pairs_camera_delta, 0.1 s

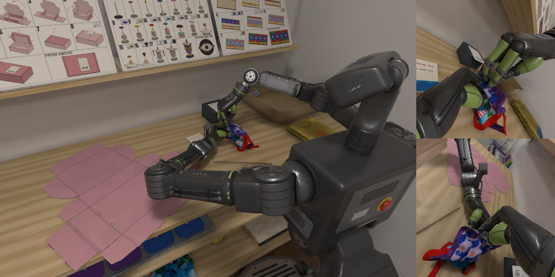R 83 -67 1136, 3 81 59, -96 19 -23, 0, tips 15 41 125, 24 48 125, 6 51 127, -10 43 56, -22 42 51. L 109 -34 1167, 92 -8 39, 36 54 -76, 0, tips 15 -41 124, 24 -51 125, 6 -50 124, -10 -43 56, -22 -42 51. Base. Camera 1466, 2 -82 -57

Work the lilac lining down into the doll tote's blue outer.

R: position x=+9 y=-1 z=+5 rotation rx=+0.5 ry=+1.0 rz=-1.5 thumb thumb_x=+7 thumb_y=+44 thumb_z=-27 index index_x=-8 index_y=-21 index_z=-11 middle middle_x=-3 middle_y=-23 middle_z=-15 ring ring_x=+0 ring_y=+0 ring_z=+0 little little_x=+0 little_y=+0 little_z=+0 | L: position x=+0 y=+0 z=+0 grip=+1 thumb thumb_x=+6 thumb_y=-40 thumb_z=-25 index index_x=-6 index_y=+22 index_z=-12 middle middle_x=-1 middle_y=+18 middle_z=-12 ring ring_x=-1 ring_y=+0 ring_z=+0 little little_x=+1 little_y=+1 little_z=+1
